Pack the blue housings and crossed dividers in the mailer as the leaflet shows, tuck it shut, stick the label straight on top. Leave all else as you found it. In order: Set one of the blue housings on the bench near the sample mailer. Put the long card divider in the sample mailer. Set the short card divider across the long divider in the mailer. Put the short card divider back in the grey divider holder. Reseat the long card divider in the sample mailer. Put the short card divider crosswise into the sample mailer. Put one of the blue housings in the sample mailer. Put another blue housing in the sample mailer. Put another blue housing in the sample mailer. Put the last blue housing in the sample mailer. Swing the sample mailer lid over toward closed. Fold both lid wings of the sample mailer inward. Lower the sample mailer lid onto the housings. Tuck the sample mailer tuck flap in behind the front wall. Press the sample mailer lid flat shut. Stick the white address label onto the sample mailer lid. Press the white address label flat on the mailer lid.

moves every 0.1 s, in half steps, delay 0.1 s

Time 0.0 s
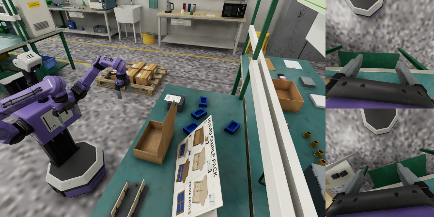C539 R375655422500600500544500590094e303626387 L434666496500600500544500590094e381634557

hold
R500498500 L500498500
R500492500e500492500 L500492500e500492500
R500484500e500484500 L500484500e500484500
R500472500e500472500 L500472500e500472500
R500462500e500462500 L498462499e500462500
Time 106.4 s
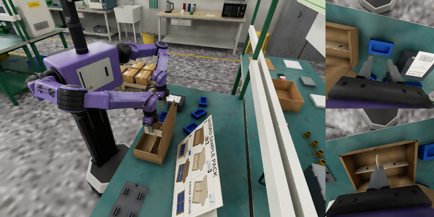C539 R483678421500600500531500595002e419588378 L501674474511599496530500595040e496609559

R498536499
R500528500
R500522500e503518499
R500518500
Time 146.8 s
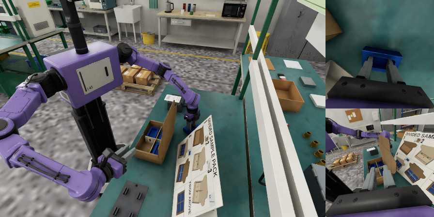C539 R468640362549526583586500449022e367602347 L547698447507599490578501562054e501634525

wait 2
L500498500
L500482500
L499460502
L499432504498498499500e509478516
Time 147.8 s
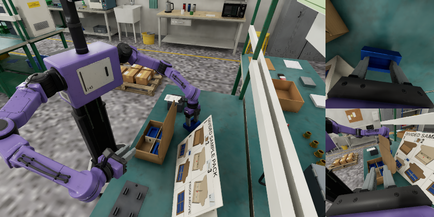C539 R468640362549526583586500450022e367602347 L546685450508599490577501564059e503627532

L471376601500482500500e491426607
L458368599500480500500e484424604
L447362587502480501500e480428592
L432358563502480501500e481432572
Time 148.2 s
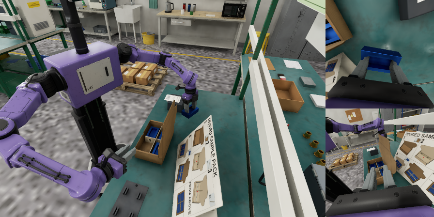C539 R468640363549526583586500450022e367602347 L542667464509599490571500571059e501616547

L417358538502480501500e487438549
L403364508502480501500e498454518
L392376481502482501500
L383408449500482500500
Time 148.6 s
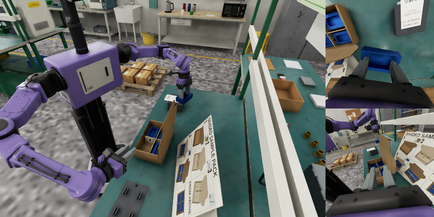C539 R468640362549526583586500450022e367602347 L530647470510599492563500578059e500608553

L379442422500480500500
L380486399500480500500e540498404
L385520388500480500500e539508387
L394550382500480500500e534524381
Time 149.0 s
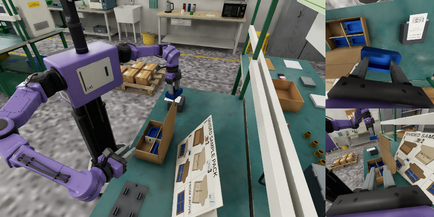C539 R468640362549526583586500450022e367602347 L512638459511599493554500584059e505607541

L401568382499482502500e524532374
L408580381499482502500e514540370
L412588384499484502500e502550370
L416594384499484502500e493552370
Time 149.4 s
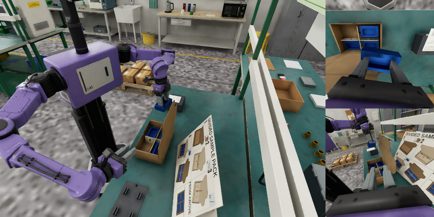C539 R468640362549526583586500449022e367602347 L498649441511599495546500589059e509612522

L418598385497484501500e481554372
L419598384498484499500e471554373
L421598388498484499500e463554379
L427588396498486499500e456552389
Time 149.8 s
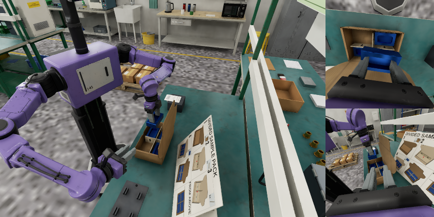C539 R468640362549526583586500449022e367602347 L486663424511599496538500592059e505620503

L437576410497488501500e455544405
L452556432497490501500e463532430
L466538453e473522453
L481522475
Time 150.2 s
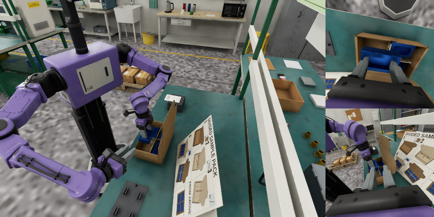C539 R468640362549526583586500449022e367602347 L477675410511599496532500595059e499626490

hold
L498502496
hold
hold
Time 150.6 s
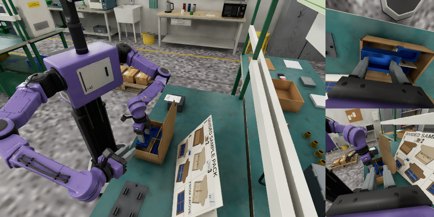C539 R468640362549526583586500449022e367602347 L475677408512599496531501595059e499627489

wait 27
L498514499
L499532497502498501500
L498552499e487526498
L500564500e484534502
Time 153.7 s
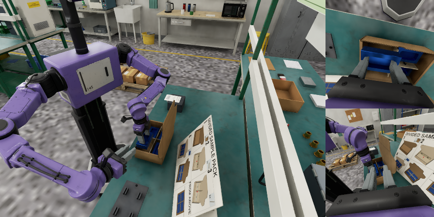C539 R468640362549526583586500449022e367602347 L475681408511599496531500595059e498628489

L499570502e482538505
L499572502e482536505
L499564502e485532504
L499554502e488526504
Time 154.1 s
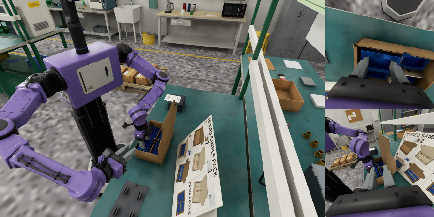C539 R468640362549526583586500449022e367602347 L475692408511599497530500595059e495634489

L499542502e491520503
L500530500
L500518500499500497500
L500508500499500497490
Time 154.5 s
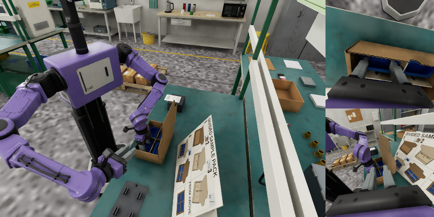C539 R468640362549526583586500449022e367602347 L475697408511599496530500595059e494636490

L499502502499500497490
L500502500500500500490
L500500500500500500493
L502496501
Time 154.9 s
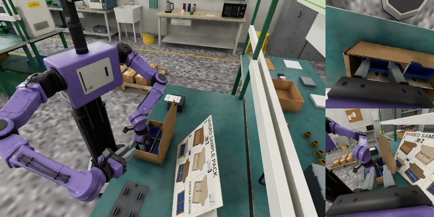C539 R468640362549526583586500449022e367602347 L475698408512599496530500595049e494636490

L499482502
L499464502
L496438502e512476496
L493416503e516466494
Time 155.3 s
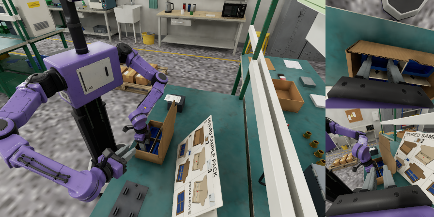C539 R468640362549526583586500449022e367602347 L475694408512599496530500595042e495634490

L493398503e519456493
L493392503502500501500e521448490
L494394501e519444489
L497404501e518446488
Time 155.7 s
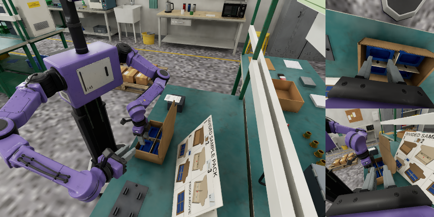C539 R468640362549526583586500449022e367602347 L474678408512599496530500595042e498628489

L497424501e514454490
L500446500e511466495
L500468500e505480496
hold
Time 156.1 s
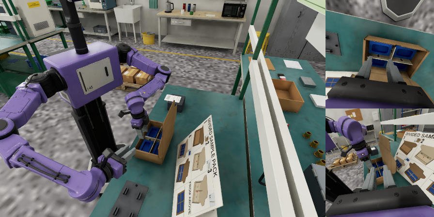C539 R468640362549526583586500449022e367602347 L474669408512599496530500595042e500622487

L500492500
hold
hold
hold
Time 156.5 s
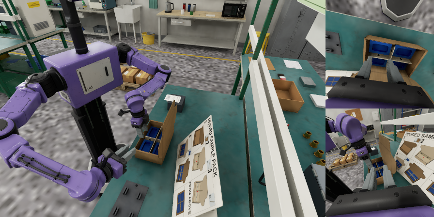C539 R468640362549526583586500449022e367602347 L474668408512599497530500595042e500621487

B500500501
B496500511
B491500529
R501498506 L501500506 B485499546
R502496508 B483499551
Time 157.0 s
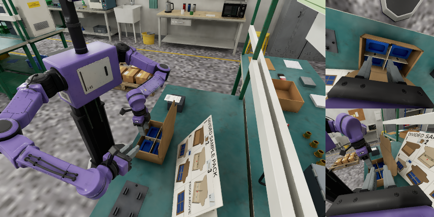C539 R474641370542526587590500456022e374602348 L477668416512599498523499597042e496621497

B484500545
B490500528
hold
R499504490 L499502490
